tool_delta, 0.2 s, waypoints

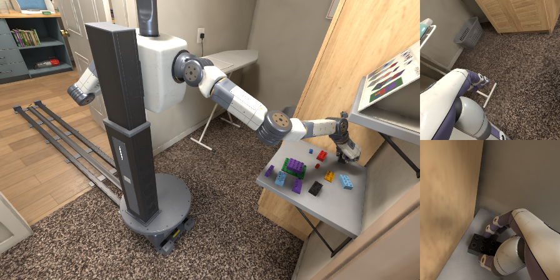R 693 568 699, 22 92 33, 83 0 -56, 25, tips 15 27 124, 24 67 125, 8 67 125, -10 40 60, -21 40 54. L -331 621 1232, 0 100 0, -95 0 -31, 96, tips 15 12 123, 21 -106 124, 4 -106 125, -13 -107 122, -28 -104 102. Camera 610, 6 60 79, 100 -10 0

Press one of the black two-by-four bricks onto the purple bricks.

R490485483513500470485t504537483i496479492m498480492r500501498l500500498 L500500500
